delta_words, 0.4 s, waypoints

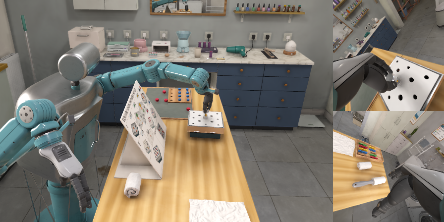R -229 516 573, 0 100 0, 71 0 -71, 96, tips 15 -12 123, 21 106 124, 4 106 125. L 207 630 1311, 0 100 0, -42 0 -91, 24, tips 15 -27 124, 21 -65 125, 4 -67 126. Base. Camera 1588, 0 44 90, 100 -1 0

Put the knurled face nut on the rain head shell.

R right 0 L right 1 down 5 tipaway 0 close 15t500490497i500506498m500505499
